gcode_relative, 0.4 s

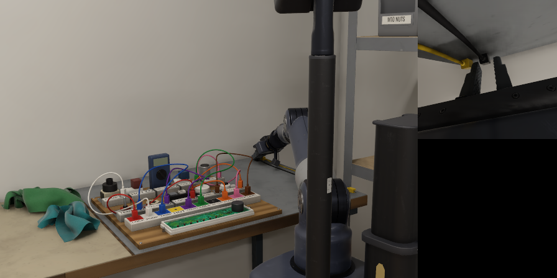R 777 -412 22, 82 -9 -57, 11 99 0, 23. Base. Camera -724 911 547, 79 -57 -22, -59 -81 -3

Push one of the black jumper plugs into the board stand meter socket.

G91 G1 X0.3 Y-0.3 Z-4.2
